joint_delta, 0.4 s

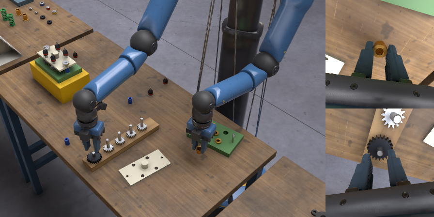R joints 17 39 49 0 -88 -19, 628 -383 88, 0 1 -100, -3 100 1, 28. L joints -31 18 79 0 -97 18, 484 -22 65, 0 0 -100, 22 98 0, 24. Torso joints 804. Base. Camera 1497 181 1215, -69 -24 -68, -32 95 0

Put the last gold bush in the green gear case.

R500499502500499500500 L486339722501436346476 B500500500
